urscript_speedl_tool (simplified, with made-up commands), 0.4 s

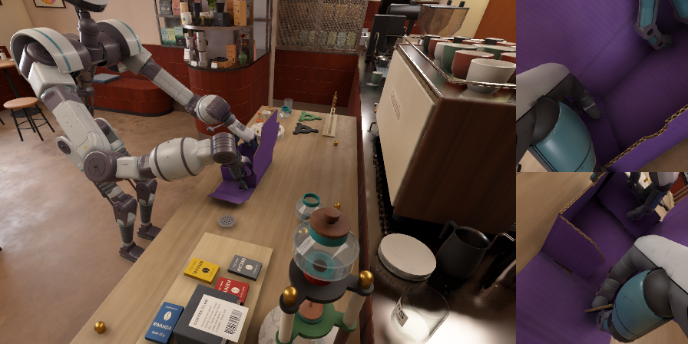R -47 669 870, 19 98 -12, 35 5 94, 23, tips 17 54 151, 29 67 151, 6 127 155. L -40 643 1100, 13 96 24, -94 3 35, 57, tips 21 -4 153, 23 -109 154, 8 -54 93. Base. Camera 693, 1 57 82, 100 -1 0

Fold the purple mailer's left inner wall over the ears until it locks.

right: speedl(in_tool([0.001, 0.000, 0.003, -0.01, 0.00, 0.00]), a=5)
right: rq_move(236)
right: set_thumb([0.000, 0.000, 0.000])
right: set_index([0.000, 0.000, 0.000])
right: set_middle([0.000, 0.000, 0.000])
left: speedl(in_tool([-0.016, -0.001, 0.026, -0.26, -0.20, -0.11]), a=5)
left: rq_move(163)
left: set_thumb([0.000, -0.006, 0.002])
left: set_index([-0.002, -0.002, 0.003])
left: set_middle([0.000, 0.000, 0.000])
set_base([0.000, -0.001, -0.002])
